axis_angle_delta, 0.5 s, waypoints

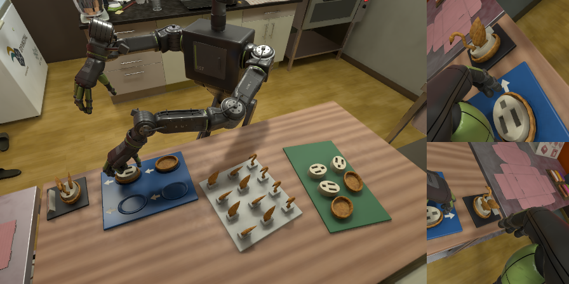R 549 -185 250, 0 0 -100, 100 0 0, 96, tips 15 -12 123, 21 106 124, 4 106 125, -13 107 122, -28 104 102. L 648 -49 64, 1 0 -100, -77 64 -1, 77, tips 16 0 125, 24 -92 126, 6 -92 125, -10 -43 56, -22 -42 52. Base. Camera 930 448 728, -61 -31 -73, -47 88 2

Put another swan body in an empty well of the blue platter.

right position: 0.0 0.1 0.0; rotation: -0.98 -0.21 -0.01 0.1
left position: -5.7 16.9 5.3; rotation: -0.02 0.00 1.00 22.7; gripper: 8.0; thumb: -0.1 0.1 0.0; index: 0.0 -0.2 0.0; middle: 0.0 -0.2 0.0; ring: 0.0 0.3 0.9; little: 0.0 0.2 0.7
base: 0.0 0.0 0.0
